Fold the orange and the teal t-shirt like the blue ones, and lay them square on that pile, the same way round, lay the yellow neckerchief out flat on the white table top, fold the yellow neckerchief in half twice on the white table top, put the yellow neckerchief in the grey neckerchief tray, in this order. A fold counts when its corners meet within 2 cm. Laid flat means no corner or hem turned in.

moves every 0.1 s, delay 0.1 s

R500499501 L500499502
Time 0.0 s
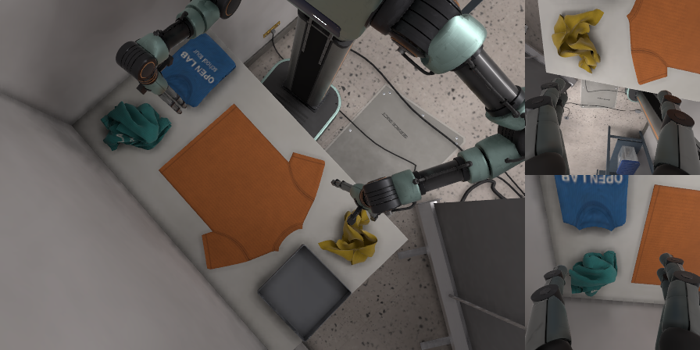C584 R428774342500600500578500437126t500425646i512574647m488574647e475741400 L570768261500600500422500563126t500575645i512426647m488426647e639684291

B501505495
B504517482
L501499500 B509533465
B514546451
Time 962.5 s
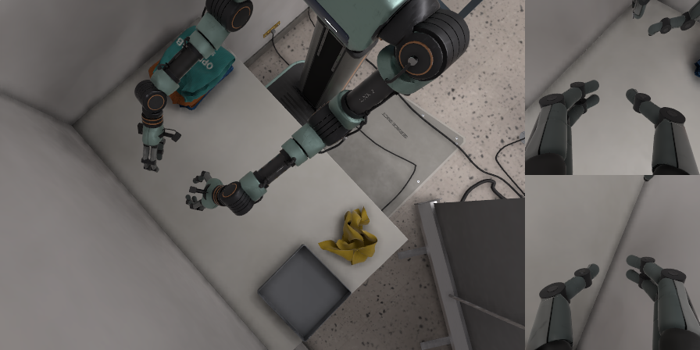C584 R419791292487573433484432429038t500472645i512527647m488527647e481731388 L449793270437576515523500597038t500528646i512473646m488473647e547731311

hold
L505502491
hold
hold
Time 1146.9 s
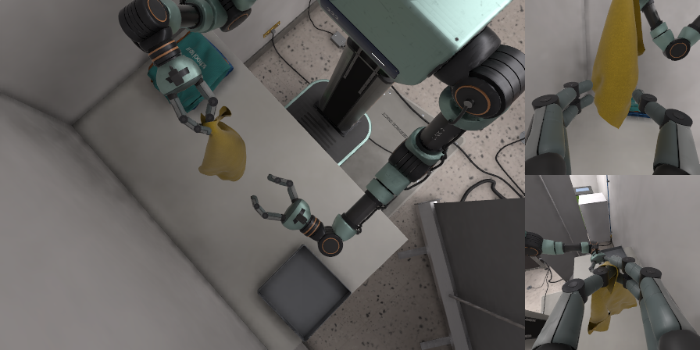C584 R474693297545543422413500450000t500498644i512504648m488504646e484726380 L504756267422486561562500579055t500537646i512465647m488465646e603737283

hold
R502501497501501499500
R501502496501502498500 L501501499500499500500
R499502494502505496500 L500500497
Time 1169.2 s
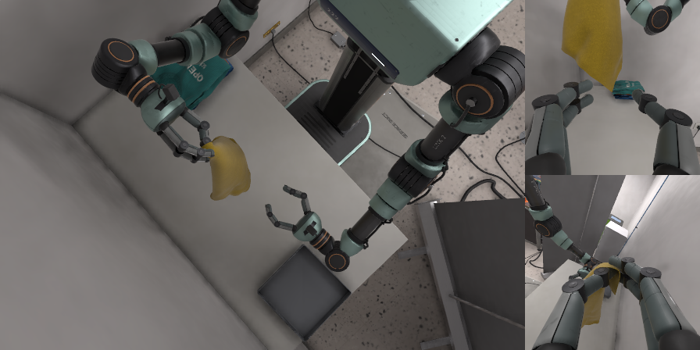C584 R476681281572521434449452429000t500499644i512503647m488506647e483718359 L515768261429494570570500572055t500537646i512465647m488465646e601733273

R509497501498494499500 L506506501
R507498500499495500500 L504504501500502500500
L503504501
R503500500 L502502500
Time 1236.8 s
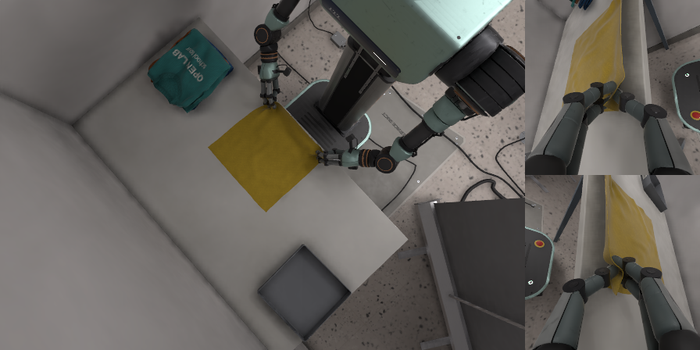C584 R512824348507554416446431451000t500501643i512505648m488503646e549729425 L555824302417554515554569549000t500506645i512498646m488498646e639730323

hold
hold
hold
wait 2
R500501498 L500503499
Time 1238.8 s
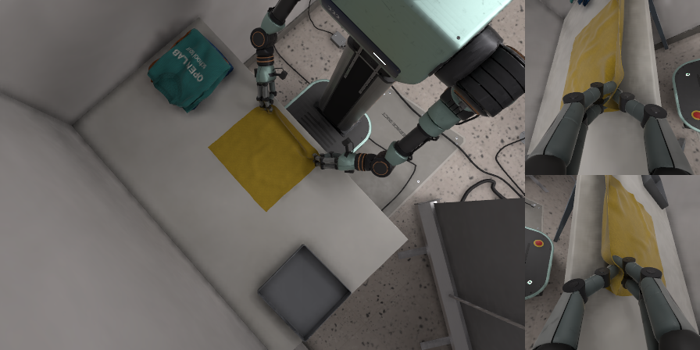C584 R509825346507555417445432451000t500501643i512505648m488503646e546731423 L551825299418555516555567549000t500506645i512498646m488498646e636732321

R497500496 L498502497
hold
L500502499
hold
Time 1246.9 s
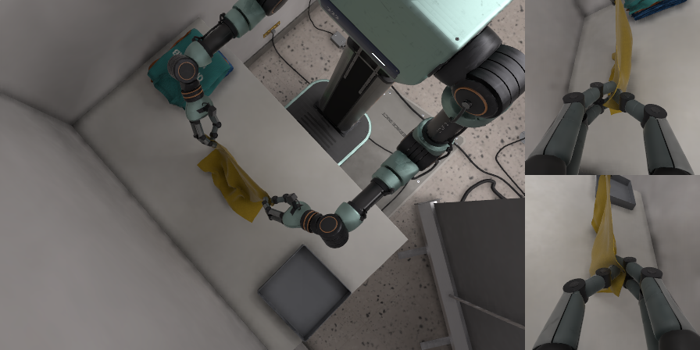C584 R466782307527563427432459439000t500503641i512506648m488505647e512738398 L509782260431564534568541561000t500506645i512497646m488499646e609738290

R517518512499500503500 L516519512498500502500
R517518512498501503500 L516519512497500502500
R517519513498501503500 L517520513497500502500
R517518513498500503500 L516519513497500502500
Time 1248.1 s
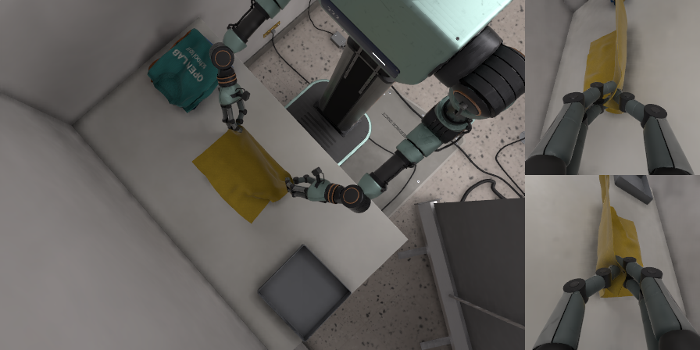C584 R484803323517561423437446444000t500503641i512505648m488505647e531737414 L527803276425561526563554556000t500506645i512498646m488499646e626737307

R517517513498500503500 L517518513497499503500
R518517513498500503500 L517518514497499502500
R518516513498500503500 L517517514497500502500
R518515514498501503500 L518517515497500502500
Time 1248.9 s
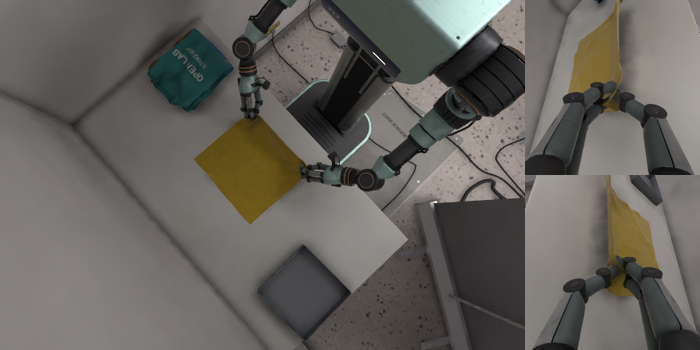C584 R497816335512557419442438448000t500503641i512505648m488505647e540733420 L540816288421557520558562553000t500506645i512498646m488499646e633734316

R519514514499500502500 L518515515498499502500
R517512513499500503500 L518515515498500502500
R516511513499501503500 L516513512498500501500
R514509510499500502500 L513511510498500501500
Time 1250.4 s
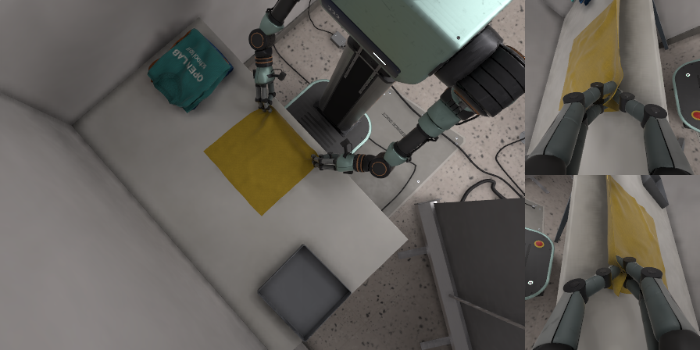C584 R508824345508556417445433450000t500503641i512505648m488505647e546731423 L550824298418555516555567550000t500506645i512498646m488499646e636732321

R500500498
hold
hold
hold
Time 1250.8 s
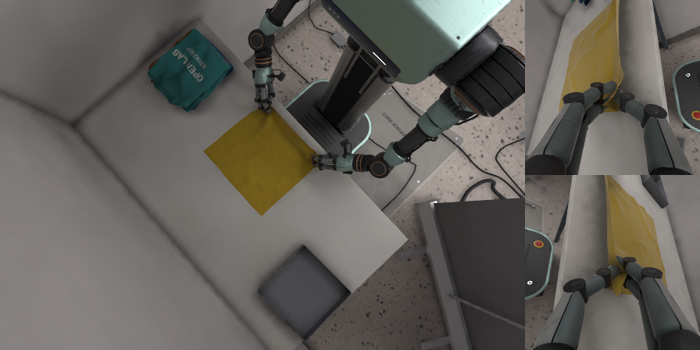C584 R508824344508556417445433450000t500503641i512505648m488505647e546731423 L550824298418555516555567550000t500506645i512498646m488499646e636732321

R500500498i500475485m500478487 L500501499i500521488m500520488
R499499497t500510493i500484490m500487491 L499500498t500483490i500512493m500511493
R499498497t500489501i500503496m500504497 L499500497t500502498i500494499m500493499
R499498497t500475504i500516499m500516500 L499500497t500516500i500481500m500480500
R499498497t500471505i500518499m500518500 L498500497t500519501i500479501m500478501
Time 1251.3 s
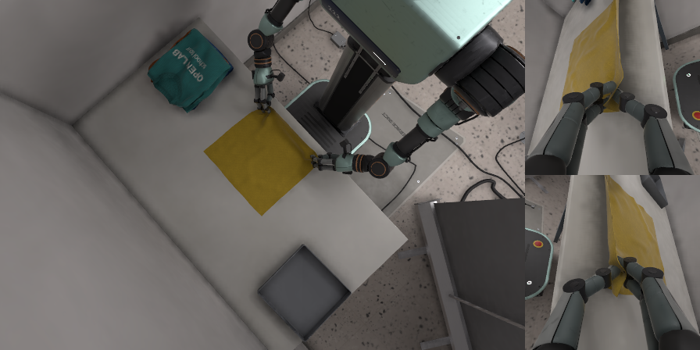C584 R507823344508555417444433450000t500502640i512506647m488506646e546731423 L550823298418555516555567550000t500506644i512497646m488497646e636732321

R498498496t500471505i500518500m500518500 L498500497t500518502i500481501m500481501
R498498496t500489501i500508500m500508500 L498500497t500508501i500491501m500492501
R498498496t500499500m500502500 L498500497t500502500i500498500m500498500
R499498497i500499500 L498500497t500499500m500501500
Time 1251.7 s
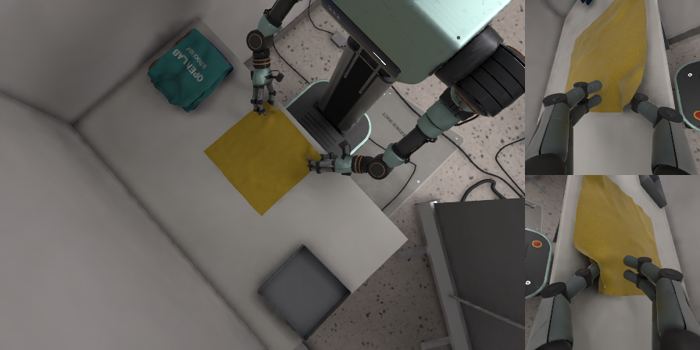C584 R506822343508556417444433450035t500472645i512524646m488524646e546731423 L549822296418555516555567550032t500525645i512476646m488476647e636732321

R499498498 L499500497
R500499500 L502500498
R501500504 L506501499
R502500510 L513502500
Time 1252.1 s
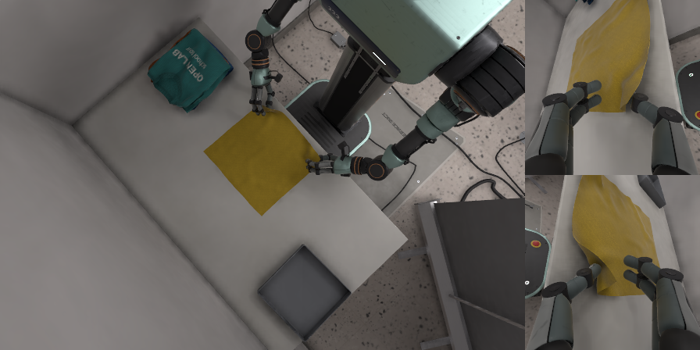C584 R505822343508556417444433450031t500475645i512524646m488523646e545731423 L548822295418555516555567550031t500524645i512477647m488477647e636732321

R503500515 L517502500
R504500517 L519501500
R505500518 L520501500
R504498517 L520501501
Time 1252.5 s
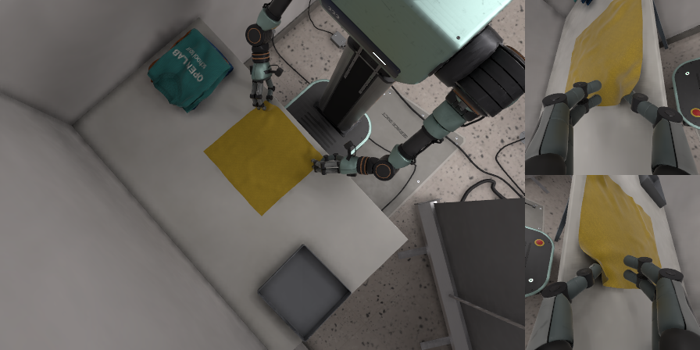C584 R506821348508556417444434450031t500476645i512523646m488523646e545729427 L554821295418555516555567550030t500524645i512477646m488477647e640731320

R505497516 L519499501
R505494515 L517495502
R505490513 L516492502
R505488511 L514490502
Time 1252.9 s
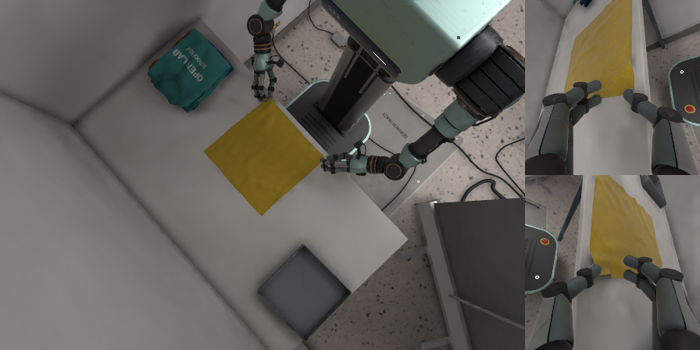C584 R507820356508556417444434450031t500476645i512523646m488523646e546726433 L561820296418555517555567550030t500524645i512477646m488477647e646728320

R505487509 L512489502
R505490507 L509492502
R503494503 L507496501
R502498501 L503499500
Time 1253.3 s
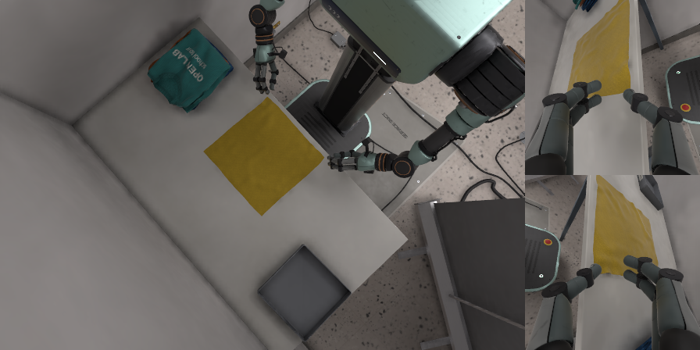C584 R509815360508556417445433450031t500476645i512523646m488523646e547722439 L566815297418555517555567550030t500524645i512477646m488477647e652724321

hold
hold
L501502499
hold
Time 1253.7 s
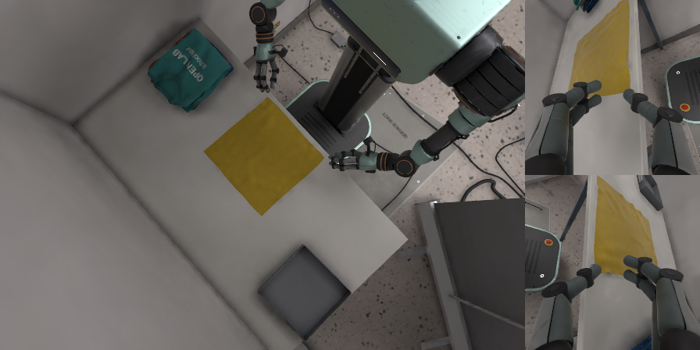C584 R509814361508556417445433450031t500476645i512523646m488523646e547721440 L566814298418555516555567550030t500524645i512477646m488477647e653723321

hold
hold
R501500498
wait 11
R502501498t500495500i500505500m500505500 L500503501501500499500t500505500i500496500m500496500
R503502497501500499500t500486500i500513500m500514500 L498504503t500513500i500487500m500487500
R505504496503500497500t500479500i500521500m500521500 L496505506502500497500t500521500i500479500m500479500
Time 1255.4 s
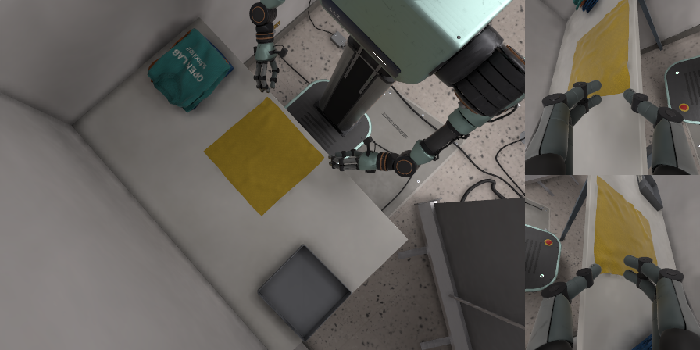C584 R509814361508556417444434450034t500474645i512525646m488525646e547721439 L566814298419556517556566550034t500526645i512475647m488475647e653723321

R506504495505501496500t500482500i500519500m500519500 L494506509504499495500t500519500i500481500m500481500
R506505494506501496500 L493506511504499493500m500487500
R507506494507501495500t500495500 L493507511504499493500
R506506493507501495500 L493507510504499493500
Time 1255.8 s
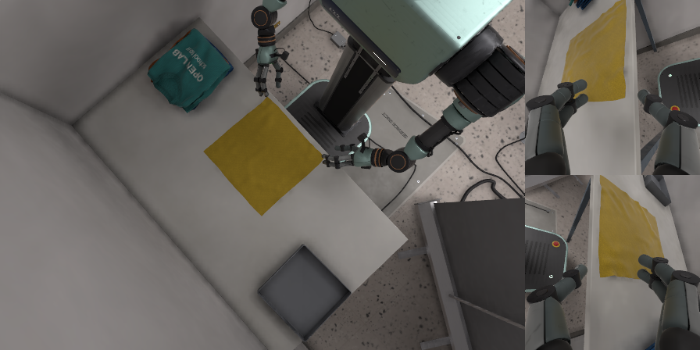C584 R511816360510561421440440446073t500454645i512545646m488545646e549721438 L563816302423561518560560554073t500546645i512456647m488456647e650723325

R506506493507501495500 L493508509505499493500
R505506494507500495500 L493508508505500493500
R504506494507500495500 L494508506505500493500
R504507494507501495500 L495508505505499493500
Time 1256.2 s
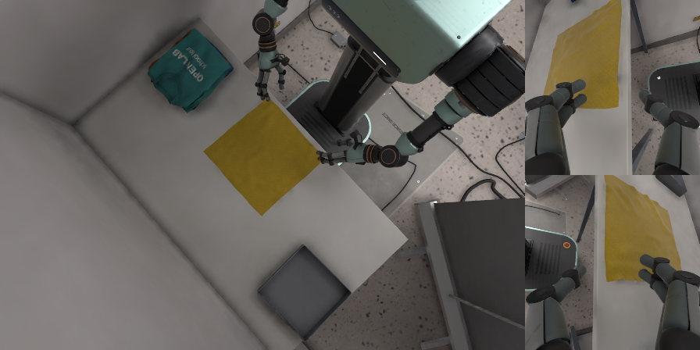C584 R513818358514567427436450442076t500453645i512546646m488546646e550723435 L560818306429567522564550558075t500547645i512455647m488454647e646725328

R504508495507501495500 L496509504504499493500
R503509495505501496500 L496511503503499495500
R502511494 L496513503502500497500
R501513494 L495514501
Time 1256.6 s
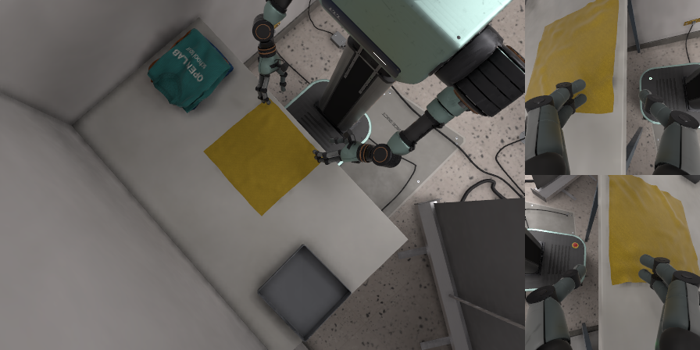C584 R515822356517572432432459439076t500453645i512546646m488546646e551725432 L558822308434571524567541562075t500547645i512455647m488454647e642727330

R500514493 L495514499
R499513492 L494514497
R498512492 L495514496
R497510494 L496512497
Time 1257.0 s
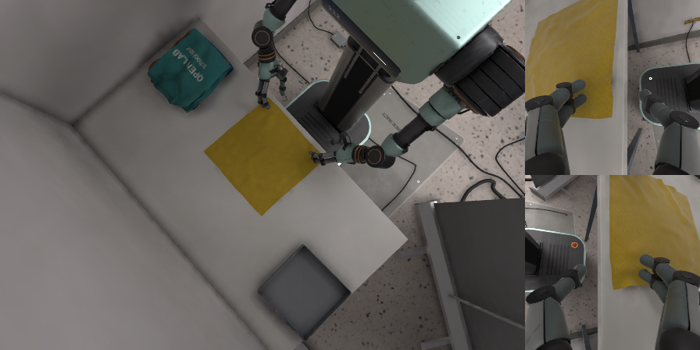C584 R514827354517572432432459439076t500453645i512546646m488546646e550728427 L556827308435572525568541561075t500547645i512455647m488454647e638729328

R498507496 L498509498
R500505498 L500507499
R501505499 L501506499
R501505499 L501506499
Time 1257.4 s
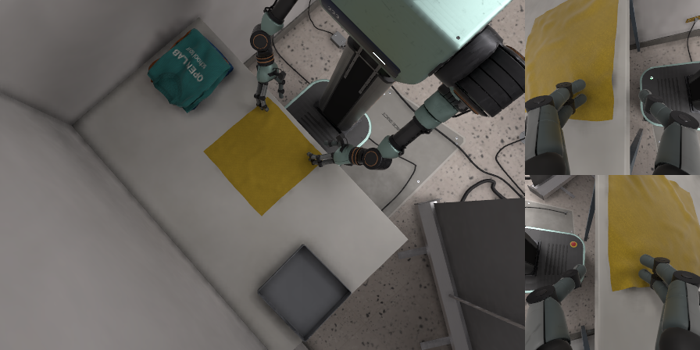C584 R513830353517572432432459439076t500453645i512546646m488546646e548730425 L555830307435572525568541561075t500547645i512455647m488454647e635731326

R501504499 L501506499
R501503499
hold
L501503500
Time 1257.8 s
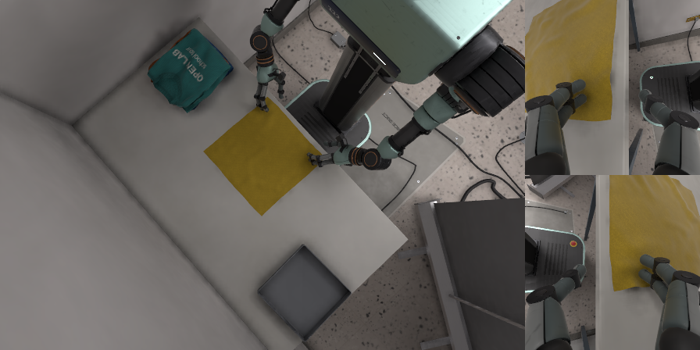C584 R513831353517572432432459439076t500453645i512546646m488546646e547730424 L555831307435572525568541561075t500547645i512455647m488454647e634732326

hold
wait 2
R501502499 L501503499
R501503499
R501503498 L501503499
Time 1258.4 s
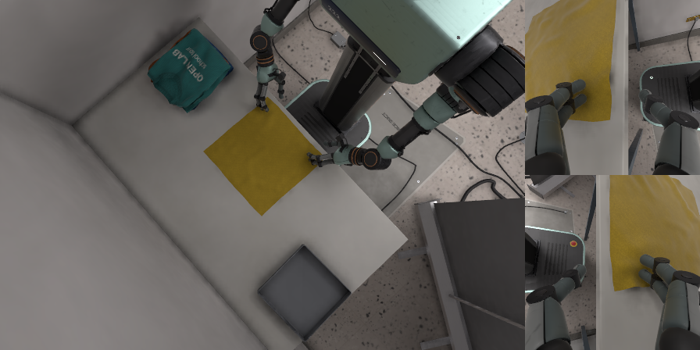C584 R513831353517572432432459439076t500453645i512546646m488546646e547730424 L555831307435572525568541561075t500547645i512455647m488454647e634732326

hold
hold
hold
Rm500499501 L500503499
R501502499m500498501 L500504499
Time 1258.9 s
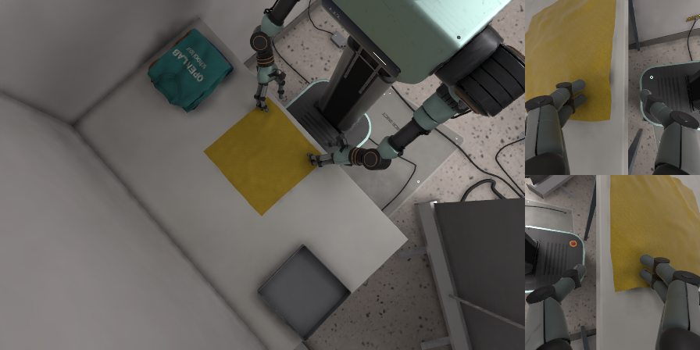C584 R513832353517572432432458439076t500453645i512546646m488547646e547731423 L555832307435572524568541561076t500547645i512455647m488454647e634732325

hold
L501504500
Lm500501500
Rm500497500
Rm500496500 Lm500502500
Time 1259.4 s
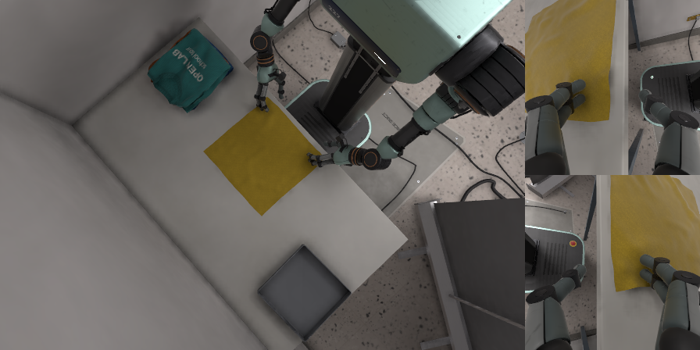C584 R513832353517571432432458439076t500453645i512546646m488547647e547731423 L555832307434571524568541561076t500547645i512455647m488453646e634732325

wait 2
R502502499 L502503500m500503500
R503502500m500496500 L503503501
R505501502 L505503503
R507501504m500495500 L507503505
R508501506m500495501 L508503506m500504500
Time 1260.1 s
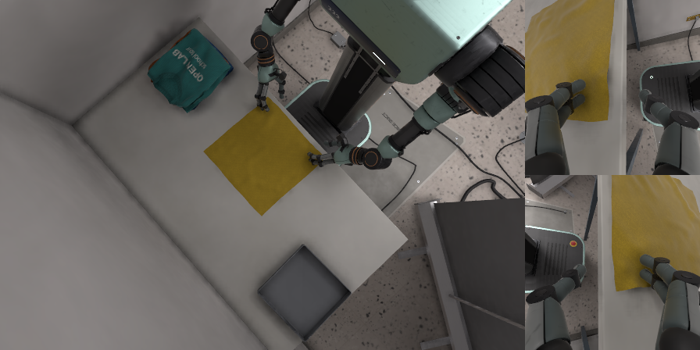C584 R514832353517572432432458439076t500453645i512546646m488547646e547730424 L556832308434572524568541561077t500547645i512455647m488452646e634732326

R508502506m500495501 L508503506
R508502505m500494501 L508503506m500505500
R508502505 L509503506
R509501505501500499500m500493500 L508503506
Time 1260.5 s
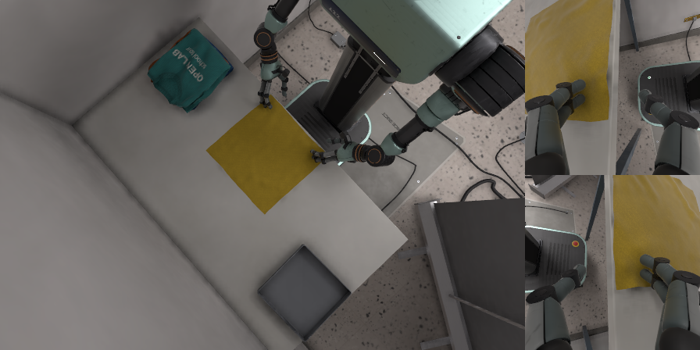C584 R517832356517572432432458439077t500453645i512546646m488548647e549729425 L558832310434571524568541561076t500547645i512455647m488453646e636730327

R509502505m500493500 L508503505m500505501
R508502505m500493500 L508503506
R508502506 L509503506m500506501
R508502506m500493500 L509503506
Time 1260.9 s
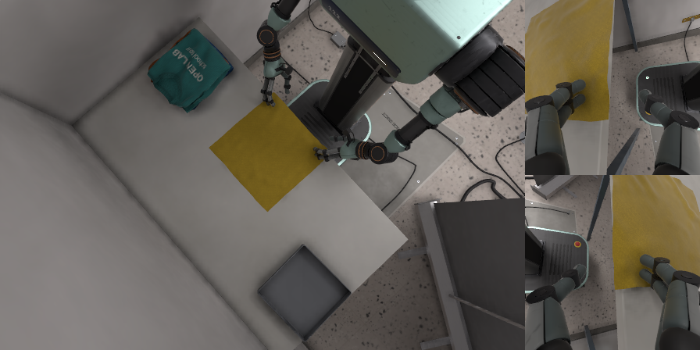C584 R519832358517572432432458439076t500453645i512546646m488547647e550728426 L561832312434571524568541561076t500547645i512455647m488453647e637729328

R508502505 L508503506
R507502504 L507504505
Rm500492499 L505504503
R503502501 Lm500506500
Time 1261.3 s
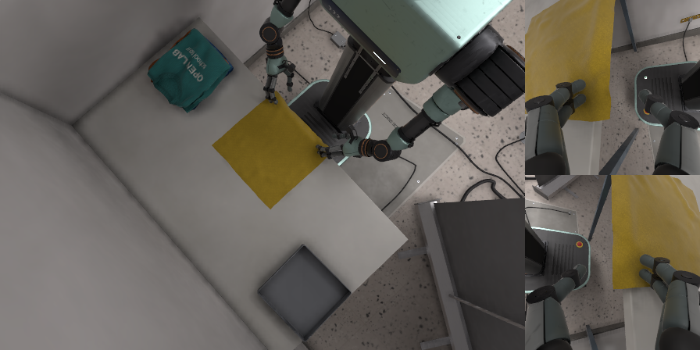C584 R521832360517572432432458439076t500453645i512546646m488547647e552727428 L563832314434571524567542561076t500547645i512455647m488453647e639728330

hold
Rm500493500
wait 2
Rm500494501
hold
R502502500 L502503501m500507499
R502501500500500500500 L502502501500500500500
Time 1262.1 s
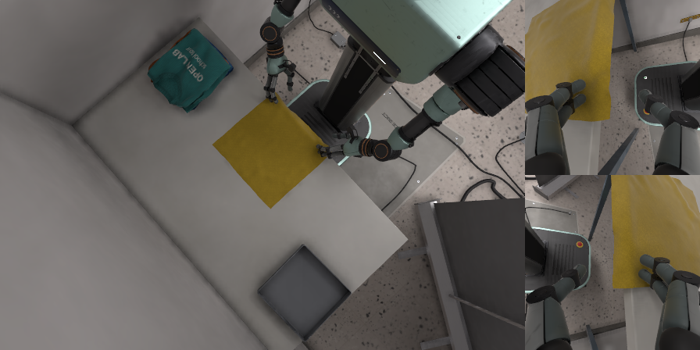C584 R522832360517572432432458439076t500453645i512546646m488546647e552727428 L563832314434571524567542561076t500547645i512455647m488454647e639728330

R502499500499500501500 L502500501499500501500
R502497500497500504500 L502499501497500504500m500504500
R502496500495500506500m500497500 L502498500495500506500m500500501
Rm500503500 L503499500496500504500m500496501
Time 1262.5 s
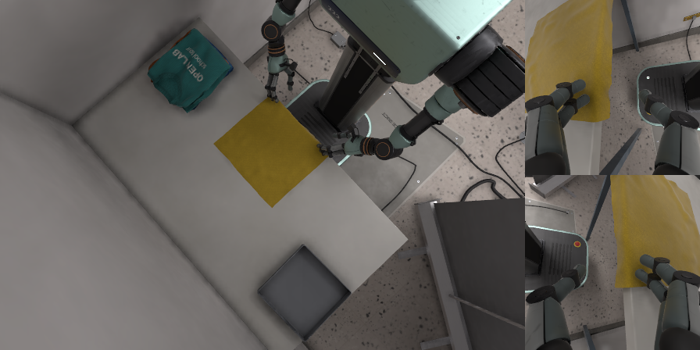C584 R522831361514570430434454441073t500453645i512546646m488540647e553726429 L564831315432570522566546559073t500547645i512455647m488460646e640727331

R501500499499500502500m500505499 Lm500495500
Lm500496500
Rm500504500
Rm500502500
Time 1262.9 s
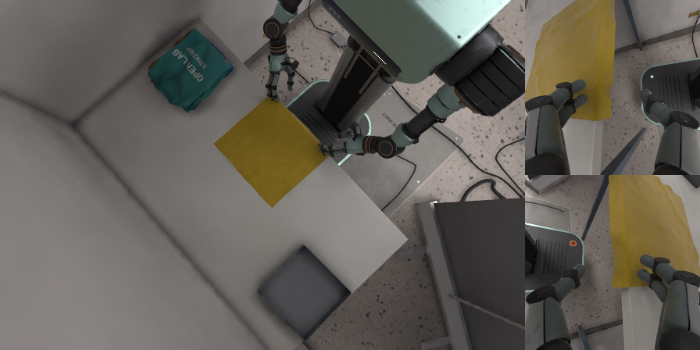C584 R522830361512569428435450442075t500453645i512546646m488544646e554725429 L564830315430569520565549558075t500547645i512455647m488455647e641727331

hold
hold
hold
hold
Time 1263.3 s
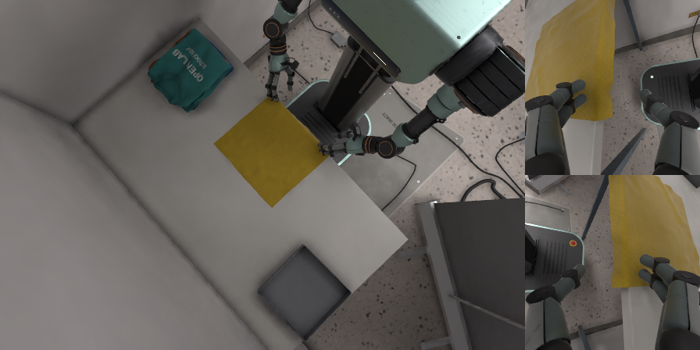C584 R522830361512569428435451442076t500453645i512546646m488546647e554725429 L564830315430569520565549558076t500547645i512455647m488454647e641727331

hold
R500501498497499503500t500505500i500494500m500495500 L501503498497500504500t500495500i500505500m500505500
R499502498494499506500 L501504497495500507500
R498503499493500508500t500505500m500495500 L502505496493500508500t500495500i500505500
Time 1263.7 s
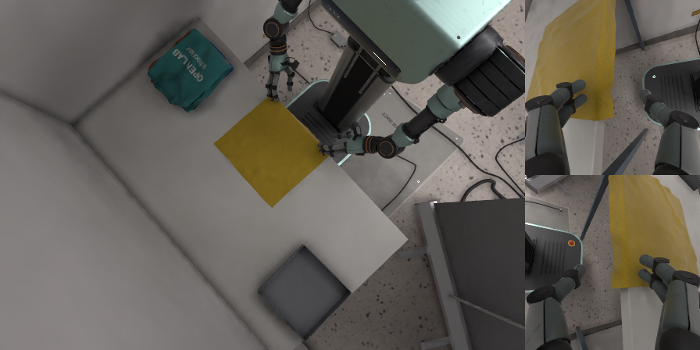C584 R522830361511567427437447443072t500455645i512544646m488544647e553725429 L564830314428567518563553557072t500545645i512456647m488456647e641727331

R497503499493500508500t500501500i500499500m500499500 L501505495493500508500t500499500i500501500m500501500
R497503498493500508500t500508499i500494500m500494500 L501505494493500508500t500492499i500506499m500506499
R497503498493500508500t500502500i500498500m500498500 L501504494493500508500t500498500i500502500m500502500
R497503497494500508500t500508500i500494500m500494500 L500504495493500508500t500492499i500507499m500507499
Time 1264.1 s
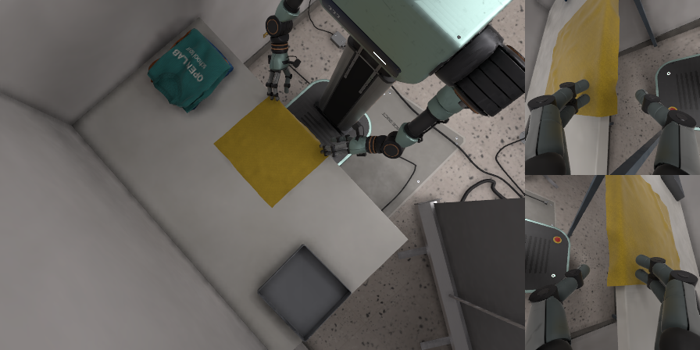C584 R520831361503560420444435449062t500460645i512539646m488540647e552727428 L564831312421560512556565551062t500540645i512461646m488461646e640728329

R496504497493500508500t500498500i500501500m500501500 L500504495494500508500t500502500i500499500m500499500
R496504496493500508500t500498500m500501500 L499504494494500508500
R495504496493500507500 L499503493493500507500t500503501i500497501
R495502494495500506500m500501500 L496503492494500506500
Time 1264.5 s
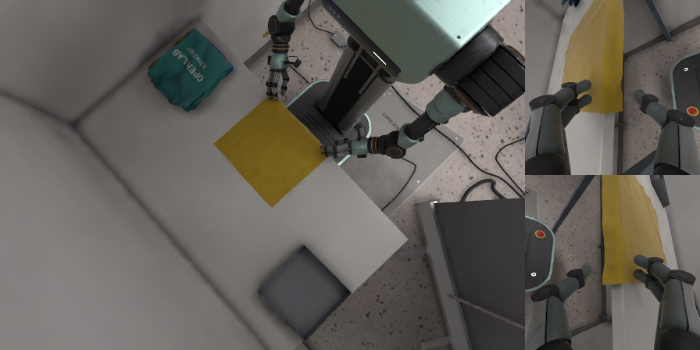C584 R518832360497552414451424456060t500461645i512538646m488539647e550729425 L563832310414551506548576544060t500539645i512462646m488462646e638730326

R493501494497500504500 L494503492496500504500
R493500492498500502500 L492502492
R492500491 L493501493
R495500493 L494501493
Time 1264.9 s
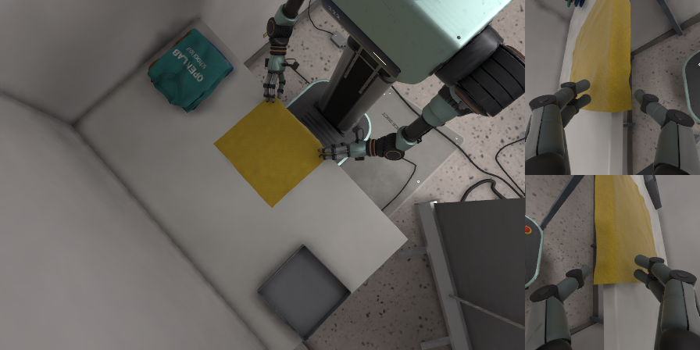C584 R515832357494547412455420460062t500460645i512539646m488539647e547731422 L561832307412548504545580540062t500540646i512461647m488461646e635732324

R497500495 L496502495
R499501497
hold
hold
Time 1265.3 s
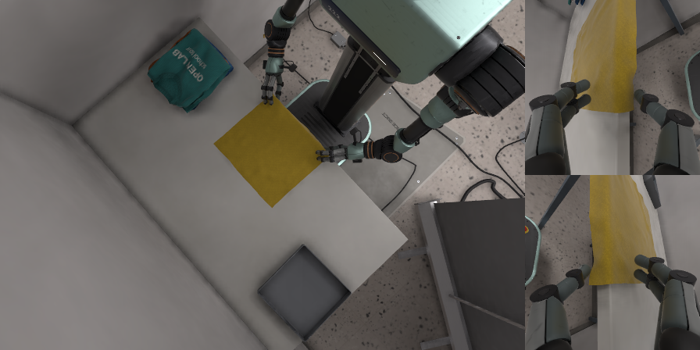C584 R514833355494547412455420460062t500460645i512539646m488539647e546732421 L559831305412548504545580540062t500540646i512461647m488461646e634732323

hold
R500500499 L500503499
R498501498 L498504497
R496501498 L497504496
R496500497 L497504496
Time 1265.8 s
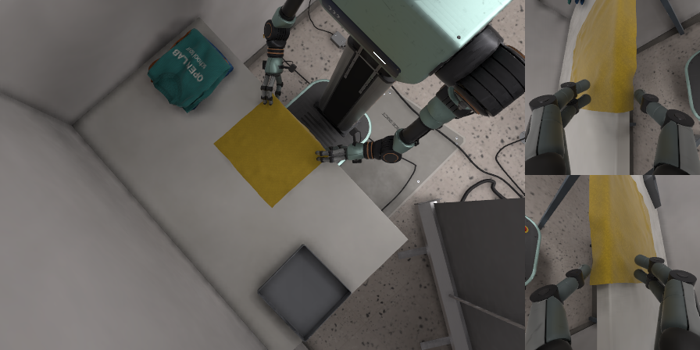C584 R513833355494547412455420460062t500460645i512539646m488539647e546732421 L559832305412548504545580540062t500540646i512461647m488461646e634732323

R497498496 L498503496
R500497497 L500500498
R503496500 L502498500
R504496502 L503498502
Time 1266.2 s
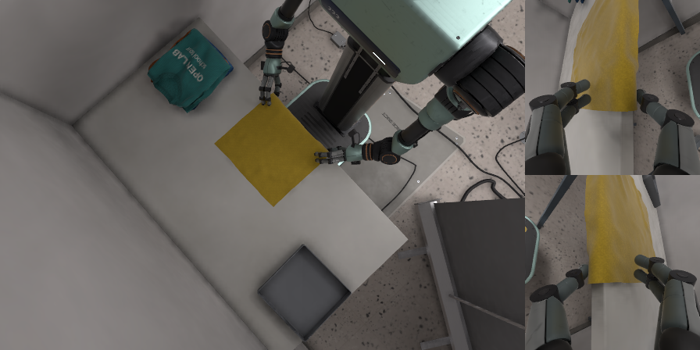C584 R512832355494547412455420460062t500460645i512539646m488539647e545732421 L558832304412548504545580540062t500540646i512461647m488461646e633733322

R504496502 L504498503
R504496502 L504498503
R504496502 L504498503
R504496502 L503498502
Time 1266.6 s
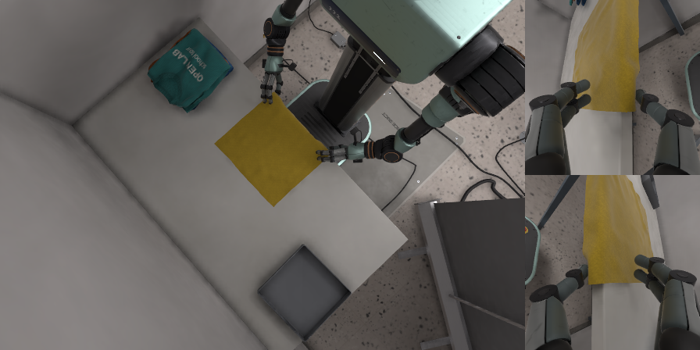C584 R513830356494547412455420460062t500460645i512539646m488539647e547731423 L559830305412548504545580540062t500540646i512461647m488461646e636731324

R504496501 L504498502
R504496501 L504498502
R503496501 L503497501
R502495501 L502497501
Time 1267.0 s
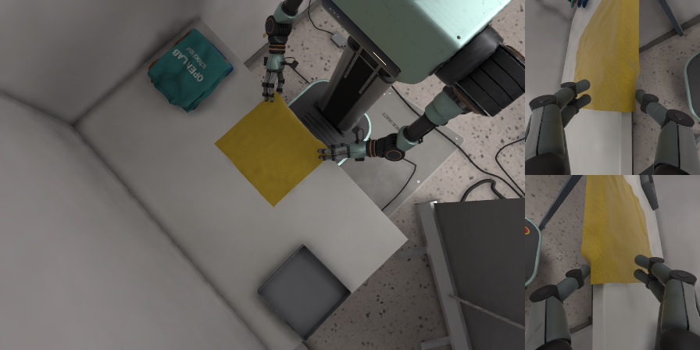C584 R514828357494547412455420460062t500460645i512539646m488539647e549729425 L561828306412548504545580540062t500540646i512461647m488461646e638730326

R502495500 L502497500
R501495498 L500496499
R500495497 L499496498
R498495497 L498497498
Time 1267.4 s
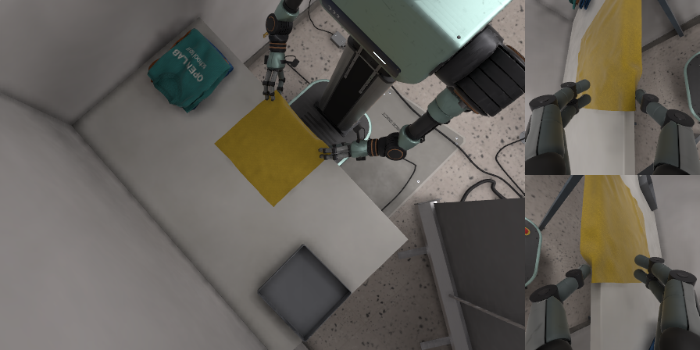C584 R515826357494547412455420460062t500460645i512539646m488539647e550728427 L561826306412548504545580540062t500540646i512461647m488461646e639729327

R498496497 L498498497
R497497496 L497498497
hold
L500501498
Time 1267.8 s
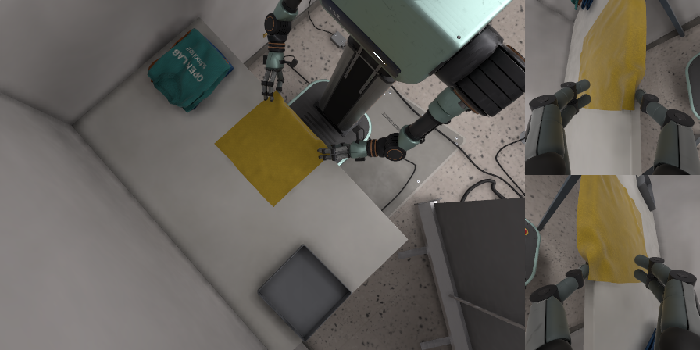C584 R514824356494547412455420460062t500460645i512539646m488539647e551727428 L560824306412548504545580540062t500540646i512461647m488461646e640728328

hold
R501500498
hold
hold
R502501500 L502502501
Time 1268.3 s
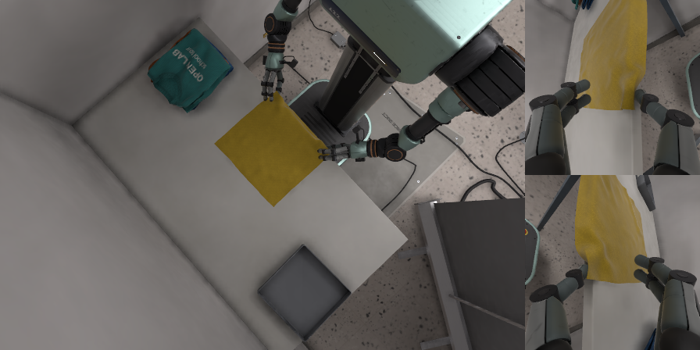C584 R514824356494547412455420460062t500460645i512539646m488539647e551727428 L560824305412548504545580540062t500540646i512461647m488461646e641728328

R503501501 L503502503
R504500503 L505502504
R505499503 L506501504
R505499503 L506501504
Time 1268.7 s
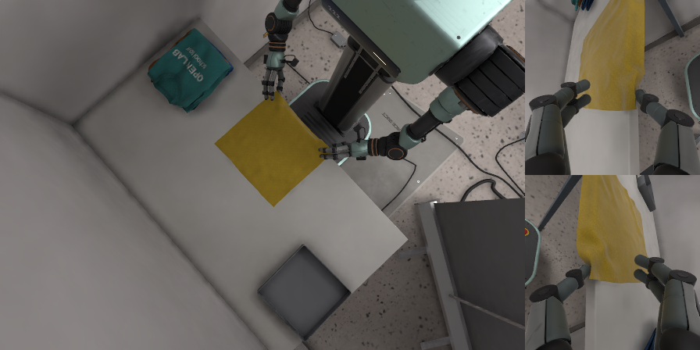C584 R514824357494547412455420460062t500460645i512539646m488539647e551727429 L561824307412548504545580540062t500540646i512461647m488461646e641728328

R505499502 L505500504
R503498501 L504499502
R502497500 L502499501
R501497499 L500499499
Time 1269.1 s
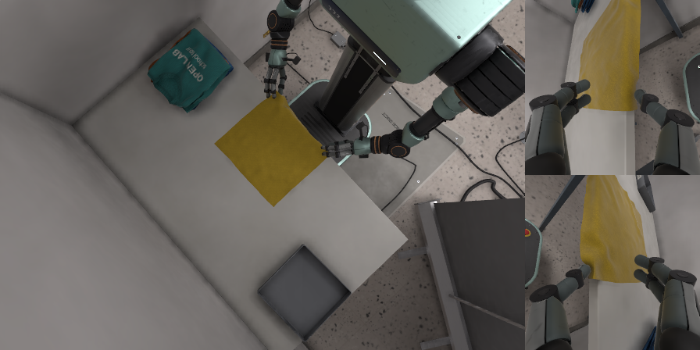C584 R516823358494547412455420460062t500460645i512539646m488539647e552726430 L563823308412548504545580540062t500540646i512461647m488461646e642727330

R500497498 L499498498
hold
hold
hold
